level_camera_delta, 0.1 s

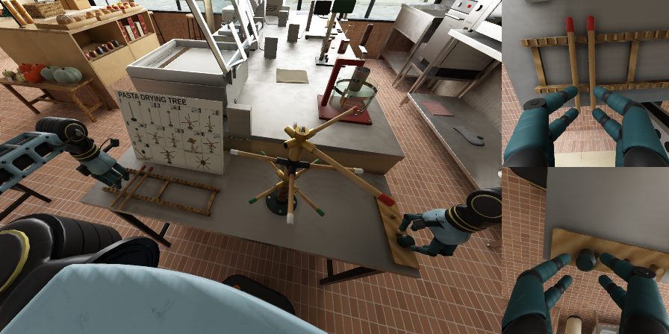R 491 521 150, 0 100 0, -2 0 100, 39, tips 19 -28 131, 19 28 131, -19 28 131, -19 -28 131. L -472 491 335, 0 100 0, 95 0 -30, 20, tips 18 18 131, 19 -18 131, -19 -18 131, -19 18 131. Base. Camera 1368, 0 78 63, 100 0 0

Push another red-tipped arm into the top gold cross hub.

R500500500500500500499t500500500i500500500m500500500r500500500 L476537497500493500499t500500500i500500500m500501500r500500500 B500500500
